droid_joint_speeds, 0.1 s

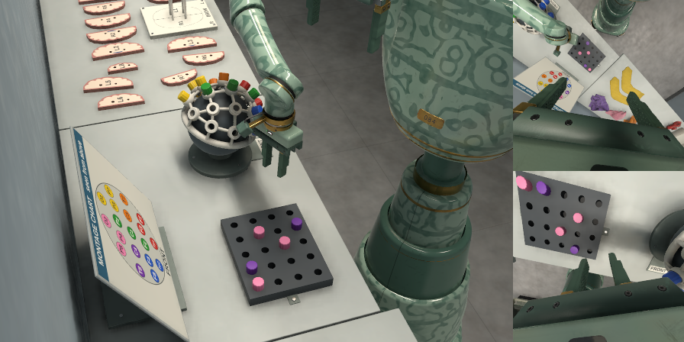R joints 56 55 -90 114 80 -83 -87, 347 -247 964, 5 2 -100, -8 -100 -2, 37. L joints 130 -6 -102 63 -88 116 -152, 405 -74 1413, 0 0 -100, 0 100 0, 110. Torso joints 509. Base. Camera 1180 427 1959, -55 -48 -69, -67 74 2

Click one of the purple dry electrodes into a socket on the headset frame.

[-0.12, -0.77, -0.13, -0.62, -0.03, -0.09, -0.01, 0.66, 0.00, 0.00, 0.00, 0.00, 0.00, 0.00, 0.00, 0.00, 0.000, 0.000, 0.000, 0.00]
